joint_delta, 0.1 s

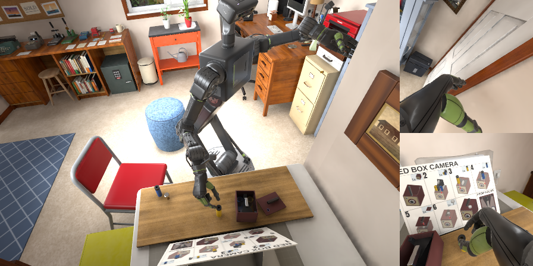R joints -21 17 50 117 24 -60 61, 324 -570 121, 65 11 -75, 16 -99 0, 12, tips 15 28 125, 15 66 125, 6 44 74, -10 41 66, -21 39 60. L joints 98 46 -65 122 -136 86 -20, 538 125 553, 73 -65 -20, -60 -75 26, 96, tips 15 12 123, 21 -106 124, 4 -106 125, -13 -107 122, -28 -104 102. Torso joints 464. Base. Camera 578 -901 939, -48 53 -69, 79 61 -8

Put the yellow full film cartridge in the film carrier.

R509488484474485530492509t500494500i500506500m500500500l499500500 B500500500
